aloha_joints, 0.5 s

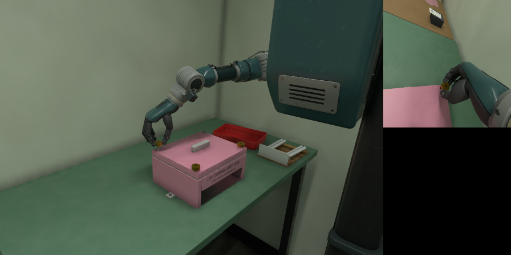R joints 64 36 -85 108 53 -52 23, 485 43 958, -1 1 -100, 59 81 0, 18, tips 15 30 124, 22 63 125, 4 63 125, -12 58 121, -27 59 109. Torso joints 807. Camera -114 592 1322, 60 -71 -36, -76 -65 3
[1.112, 0.624, -1.484, 1.884, 0.929, -0.899, 0.404, 0.19, 0.015, 0.030, 0.124, 0.022, 0.063, 0.125, 0.004, 0.063, 0.125, -0.012, 0.058, 0.121, -0.027, 0.059, 0.109, 0.807]

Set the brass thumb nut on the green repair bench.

[1.129, 0.449, -1.500, 1.701, 1.010, -0.868, 0.260, 0.04, 0.016, 0.040, 0.121, 0.020, 0.056, 0.123, 0.004, 0.058, 0.124, -0.013, 0.058, 0.121, -0.027, 0.059, 0.109, 0.807]
